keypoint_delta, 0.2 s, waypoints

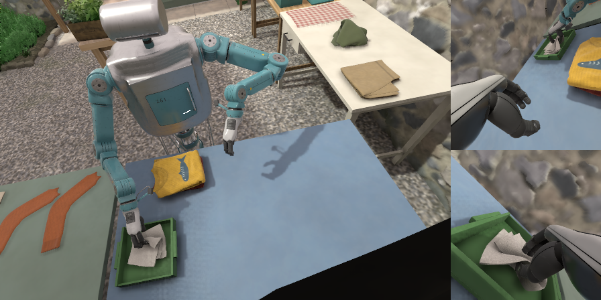R -438 891 252, 6 96 -28, 20 -29 -94, 19, tips 16 35 123, 21 67 125, 4 70 125. L -64 735 565, -1 100 -5, 21 5 98, 36, tips 15 -21 124, 21 -72 125, 4 -73 125. Base. Camera 938, -10 80 60, 99 12 0

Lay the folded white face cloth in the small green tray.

R500499500500502505502500497t500498501i500500500m500500500 L500500500t500500500i500500500m500499500 B500500500
